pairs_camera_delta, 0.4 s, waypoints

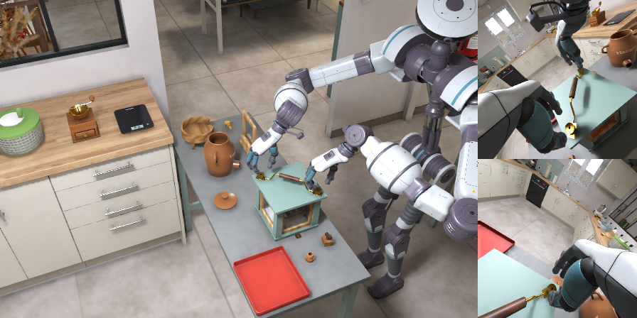R 98 30 1847, 1 75 66, -94 24 -26, 39, tips 21 28 153, 34 88 155, 9 88 154. L 319 90 1770, 1 75 66, 97 -17 19, 39, tips 21 -28 153, 34 -88 154, 9 -88 154. Base. Camera 1514, -1 -75 -66

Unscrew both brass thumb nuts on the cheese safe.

R: position x=-5 y=+22 z=+29 rotation rx=+0.0 ry=+0.1 rz=+0.0 grip=-8 thumb thumb_x=+1 thumb_y=+7 thumb_z=-1 index index_x=+0 index_y=-5 index_z=-1 middle middle_x=+0 middle_y=-4 middle_z=-1 | L: position x=+0 y=+22 z=+32 rotation rx=+0.2 ry=-0.1 rz=+0.1 grip=-8 thumb thumb_x=+0 thumb_y=-6 thumb_z=-1 index index_x=+0 index_y=+3 index_z=+0 middle middle_x=+0 middle_y=+4 middle_z=+0 | base forward=+0 left=+0 turn_left=+0.0
